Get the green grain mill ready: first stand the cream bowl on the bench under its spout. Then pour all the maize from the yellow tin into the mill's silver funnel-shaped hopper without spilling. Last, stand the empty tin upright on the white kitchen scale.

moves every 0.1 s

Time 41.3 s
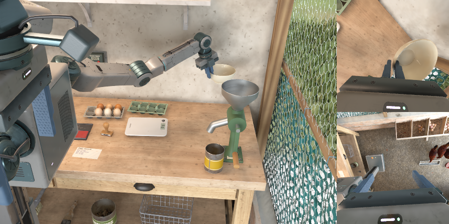C532 R458567327500600500491500400110e377548348 L556697654527595516582469548009e467666599

L487519474500504499500
L482529464500506499500
L479536456500507499500
L477541450500508499500
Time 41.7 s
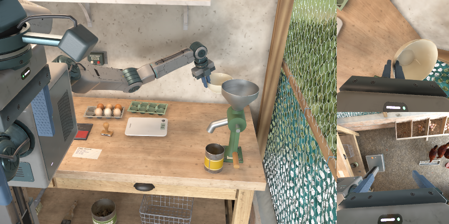C532 R458567327500600500491500400110e377548348 L551707643528595515585468543009e456675602

L476543447500509500500
L476544446500509500500
L476544446499509500500
L476545446499509499500
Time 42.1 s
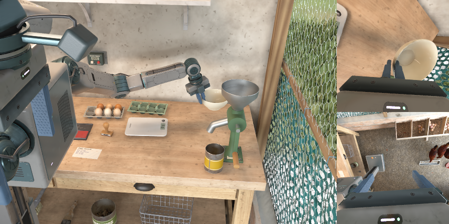C532 R458567327500600500491500400110e377548348 L544722626529595512589469534009e442685604

L475544446499509499500
L475543445500509499500
L475540444500509499500
L476536441500509499500
